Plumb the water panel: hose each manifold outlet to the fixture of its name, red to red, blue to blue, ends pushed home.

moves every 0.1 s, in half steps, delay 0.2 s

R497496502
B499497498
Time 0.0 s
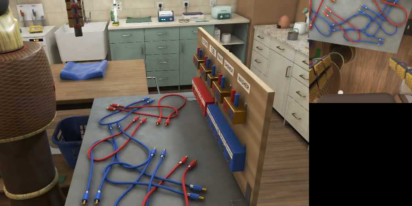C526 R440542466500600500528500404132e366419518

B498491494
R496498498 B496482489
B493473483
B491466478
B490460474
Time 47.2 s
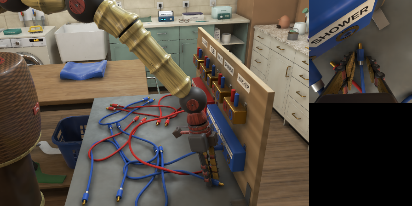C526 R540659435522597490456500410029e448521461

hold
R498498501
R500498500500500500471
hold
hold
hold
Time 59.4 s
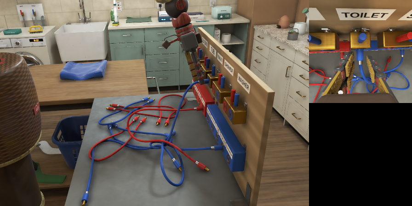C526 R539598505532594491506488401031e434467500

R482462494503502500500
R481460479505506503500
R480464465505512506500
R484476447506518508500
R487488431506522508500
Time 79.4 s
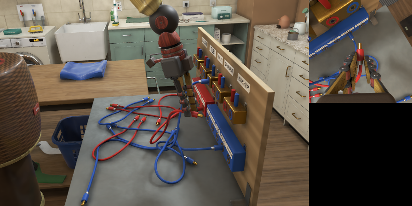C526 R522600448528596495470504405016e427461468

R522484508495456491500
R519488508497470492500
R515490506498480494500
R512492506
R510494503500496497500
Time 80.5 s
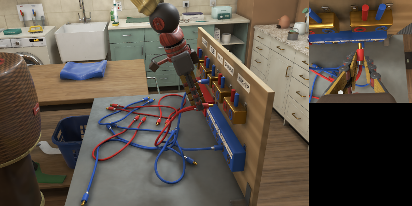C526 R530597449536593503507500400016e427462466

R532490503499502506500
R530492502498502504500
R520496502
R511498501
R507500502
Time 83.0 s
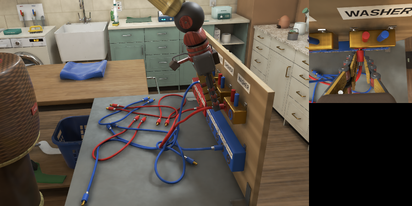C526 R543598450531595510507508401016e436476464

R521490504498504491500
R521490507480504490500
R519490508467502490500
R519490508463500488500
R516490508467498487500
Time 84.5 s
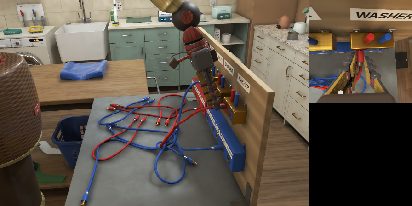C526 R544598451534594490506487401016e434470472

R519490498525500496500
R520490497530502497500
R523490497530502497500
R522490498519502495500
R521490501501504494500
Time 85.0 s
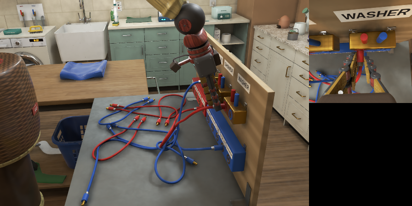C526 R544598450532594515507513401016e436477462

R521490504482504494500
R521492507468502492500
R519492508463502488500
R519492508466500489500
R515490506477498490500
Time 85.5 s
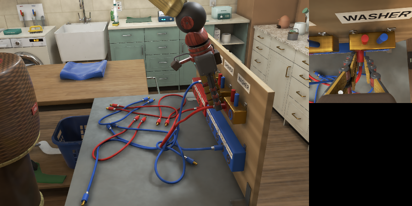C526 R544598450533595498505496400016e436474469

R512490503489498493500
R503490500498498497500
R494490499499498498500
R493490501
R493490501499500498500
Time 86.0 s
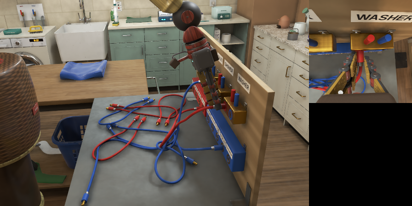C526 R544598451533593487506485401016e436472473

hold
hold
R494492502500500500515
hold
hold
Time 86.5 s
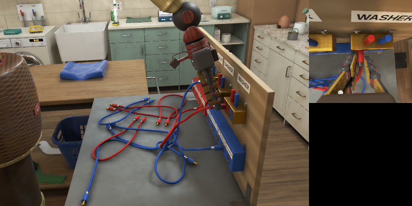C526 R544598451533593487506485401016e435471473

R494492502499500498500
hold
hold
hold
hold
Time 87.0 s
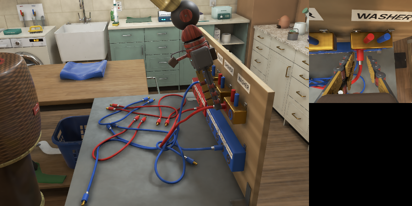C526 R543597451534593487506484401031e435470473

hold
hold
hold
R496494501
hold
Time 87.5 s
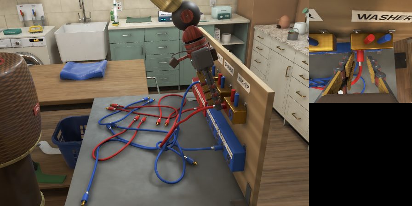C526 R544598451534593487506484401031e435471473

R497496500
R497496500
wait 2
R494488502
R490478503501500502500
R482464506503498500500
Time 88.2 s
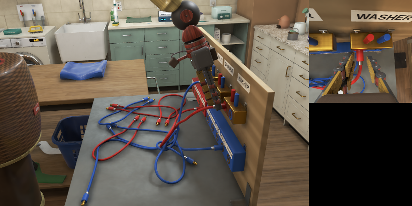C526 R543597451534593487506484401031e434470473

R473458511504498502508
R459454519505498503500
R448456528505500506520
R432466536505500509500
R421478544507500512533
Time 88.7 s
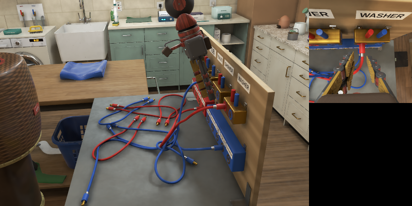C526 R536587454532594491507488401036e428460474

R408492552507500515500
R402502554505500516534
R396508556504500518500
R395508557504500518534
R395508557504500518500
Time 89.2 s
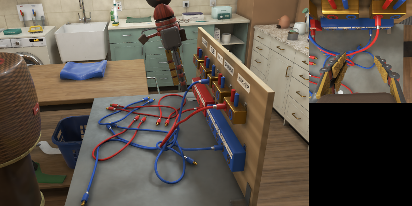C526 R513586467521598495508493401078e418449479

R396508556505500519531
R401508555506500518500
R407506550505502516524
R421506542504502515500
R436504532503502510510
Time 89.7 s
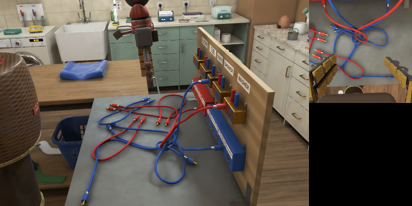C526 R487588482507600498509498400122e410442485

R454504523502500509500
R468500515502500506500
R484498505
hold
hold
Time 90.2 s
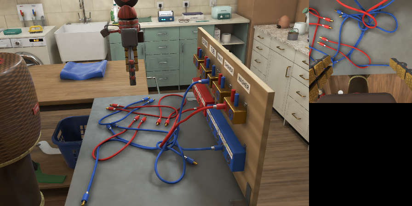C526 R476589488501600500508500400132e407440487

hold
R497498500
hold
R499500498
hold
hold
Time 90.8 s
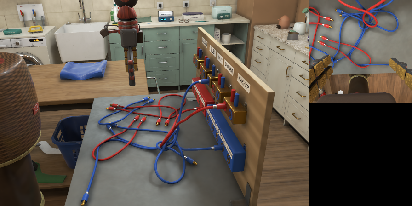C526 R476589488500600500508500400132e407440487

hold
R504498505498492501495
R514498515497484500482
R528496529496472498500
R541496539494460499462
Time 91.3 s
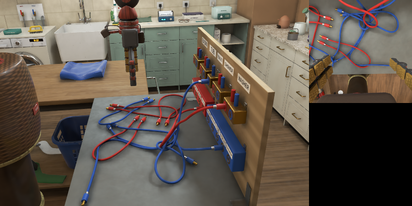C526 R478590489500600499514499401132e409441488

R555496554492446499500
R566496565491436495460
R574496574491428492460
R575496576491426492460
R574498574493426491460
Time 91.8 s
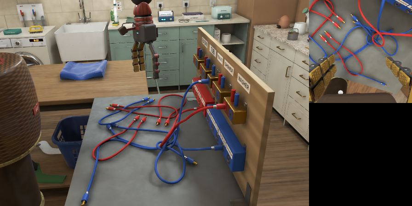C526 R494590504505600493560491420110e415446498

R570498570494430489460
R559502556495442491460
R547502544498454491460
R532500531501466494461
R519498518501478494500
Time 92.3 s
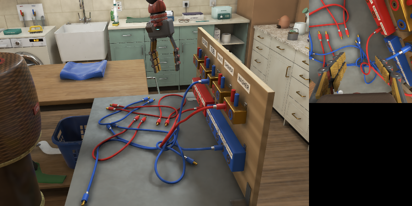C526 R511591521516598492593482466064e421454507

R509498508502490496500
hold
hold
hold
hold
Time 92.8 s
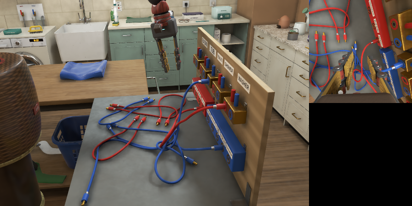C526 R514591524519598495595480476034e422455508

hold
R498496494
hold
R498494494
hold
R498496497
hold
R499510498
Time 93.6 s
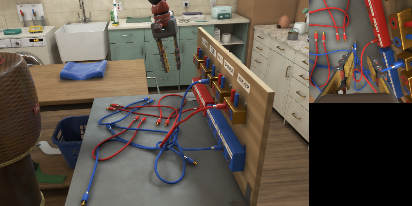C526 R514591524519598495595480476034e422455508

R499530498
R499560498500500500497
R503582498502500499500
R503598498
R503602498503500498500
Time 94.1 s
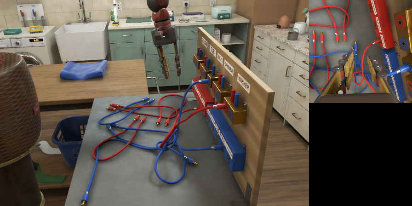C526 R515603524519598495595481476034e427462509

R502600499503500498496
R502598499503502498500
R500600500503502498500
R502602499503500498500
R506596498503500498500
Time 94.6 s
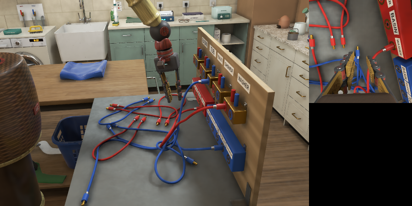C526 R516630524519598497595481474030e436481510

R508590497503500498500
R509574498
R506556498
R507534499
R503522498
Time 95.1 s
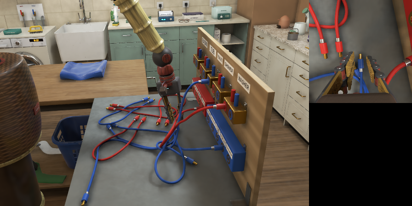C526 R518653524520598498595481474030e442500511

R509508495
R515502493
R521496491
R519496488
R509498483
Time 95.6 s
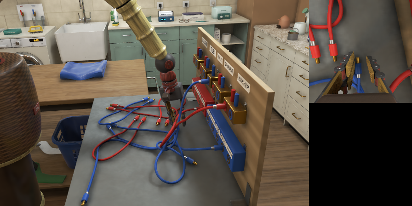C526 R522656523520598498595480474030e444505510

R501498479
R494496477500500500503
R492496476
R492498476
R490500475
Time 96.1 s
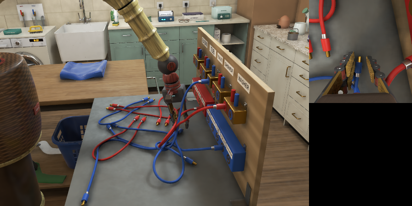C526 R523656518520598498595480474030e444505507

R492498476500500500504
R494498479
R496498488
hold
R498496497
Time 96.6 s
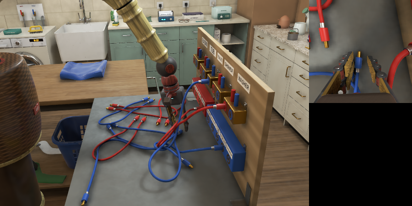C526 R521657514520598498595480475034e445504505

hold
hold
hold
R498496494
R496498488
R494498482
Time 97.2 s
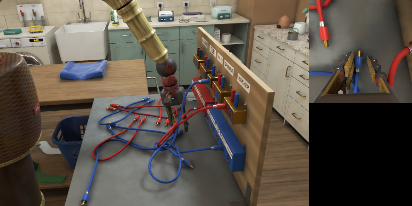C526 R521657513520598498595480475034e445504504

R491500479
R492498481
R493498485
hold
R498498497
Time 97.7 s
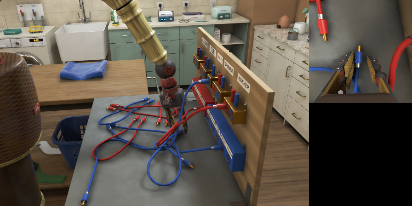C526 R520658509520598498595480474034e445504502

hold
hold
R493496498502514493500
R487498500503524488466
R487498503503518490500
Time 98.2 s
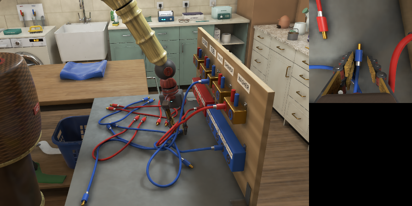C526 R520658509520598498594480474034e444503502

R493496501500508497500
hold
hold
hold
hold
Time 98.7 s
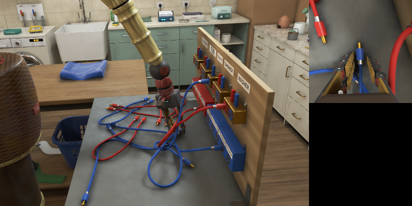C526 R519658509525597496590475463025e443503503

hold
hold
hold
hold
hold
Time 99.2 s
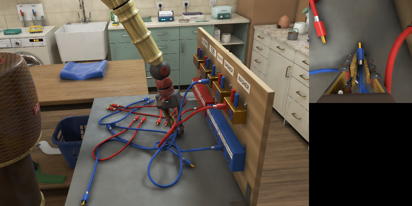C526 R519658509525597496590475463016e443503503

R496490498
R493482501
R488468501
R484456500
R479442499501502502500
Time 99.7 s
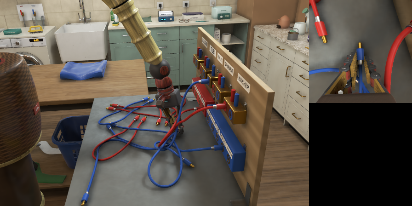C526 R518656510525597496590476463016e442500503

R468434497501504504500
R458428495502506506500
R447424491502510509500
R439424484503514513500
R435426475504518515500
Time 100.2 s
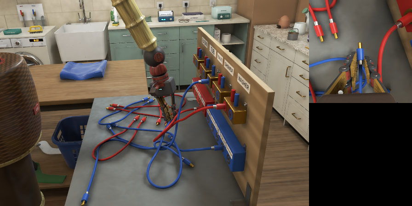C526 R510641509523597497589478460016e436482502

R436430461505524513500
R441434447507528512500
R448436434507534509500
R458438424508540507500
R475438416508544504500
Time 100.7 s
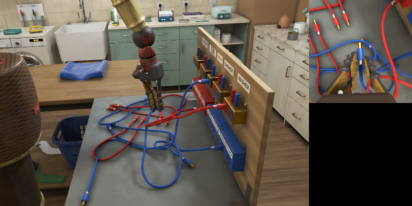C526 R495623500513599498581489442016e427464495

R492438415507546499500
R511434420506546495500
R526432426505546491500
R546432439505544486500
R560434450502538483500
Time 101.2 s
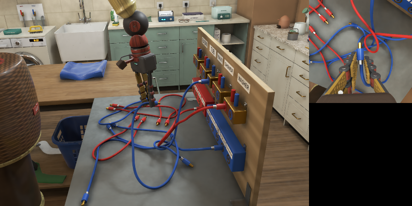C526 R492607480513599501552493415016e419453482

R572440462501534482500
R577448472500530480500
R582458484500524480500
R579466494500520480500
R567474498499516483500
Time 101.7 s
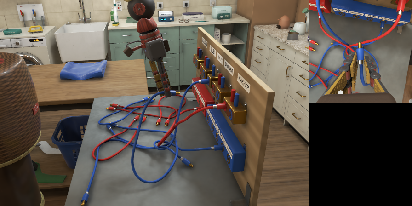C526 R510592469528596496521490403016e418450479

R554478498499512486500
R537482499499508488500
R523488500498504491500
R510492500501502494500
hold
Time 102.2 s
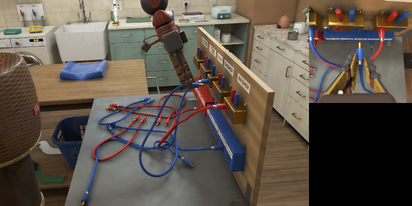C526 R526587468539592492508488401016e420453480

R497496500500500500500
hold
hold
hold
hold
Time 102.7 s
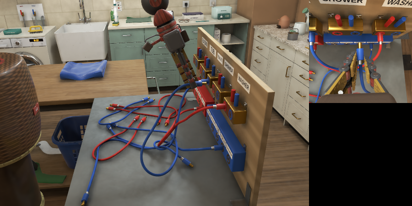C526 R527587468540591492507488401016e420453480

R496498501
hold
R497496502
hold
hold
hold
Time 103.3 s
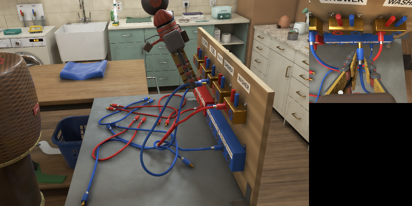C526 R527587469540591492507488401016e420453481

R497500500
R497508500
R497520500e517522499
R497522500e517524499
Re513520500
R497502500
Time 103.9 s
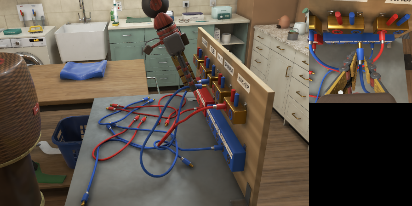C526 R527591469540591492507488401016e422455481

hold
Re510512500
Re508512501
R497500500
hold
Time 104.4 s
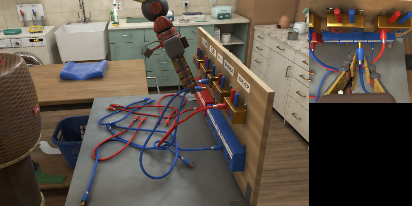C526 R526592469540591492507488401016e422456481

Re510512500
Re508512501
R497498500
hold
hold
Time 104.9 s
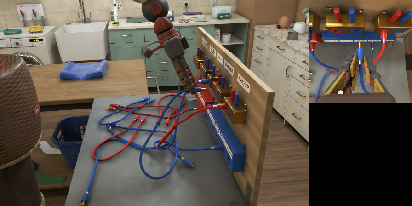C526 R526592469540591492507488401016e421456481

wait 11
R497500500
R497504500
R497510500
R498514497
R498520497
R499524496
